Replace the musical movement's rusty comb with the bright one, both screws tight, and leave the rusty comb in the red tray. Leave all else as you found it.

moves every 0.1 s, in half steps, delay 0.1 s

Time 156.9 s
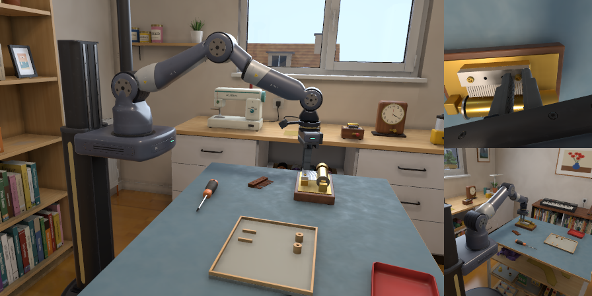C515 R568590522500600500482500598014e496492541

R498498499498388501500
R498498501500390500500
R498498501499390498500
R498500499499390498500
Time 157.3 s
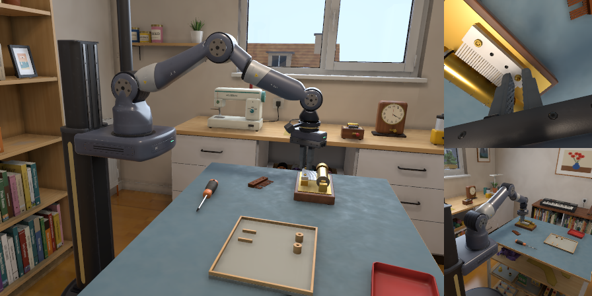C515 R568590522499600500415499552014e496492542

R498500499500388500500
R498500501498404501486
R498498501499482498500
R498498501500564500500
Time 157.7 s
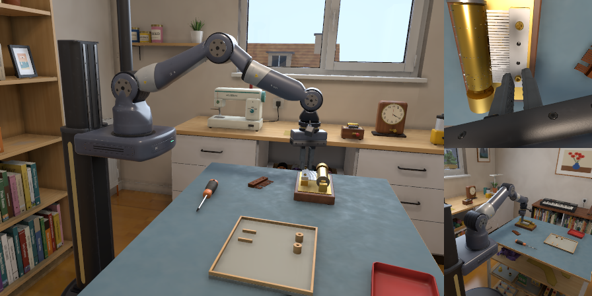C515 R568590522499600500401499485009e496492542

R498498501500604500500
R498498501500612500500
R498498501502612499500
R498498501502610499500
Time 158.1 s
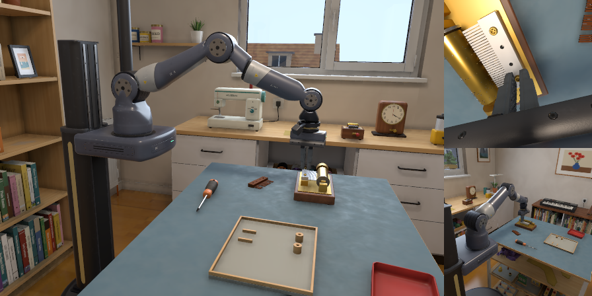C515 R568590522500600500418500557008e496492542

R498498501502610499500
R498498501502610499500
R498498501502610499500
R498498501502610499500
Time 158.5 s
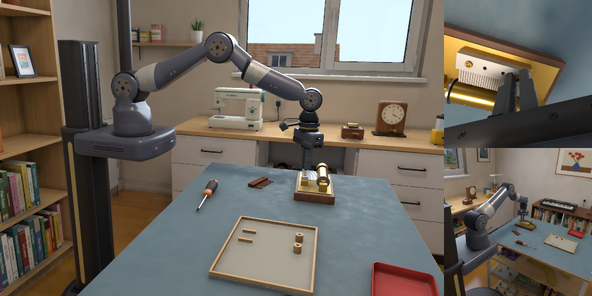C515 R568590522500600500487500599008e496492542

R498498501502610499500
R498498501502610499500
R498498501502610499500
R498498501502612499500
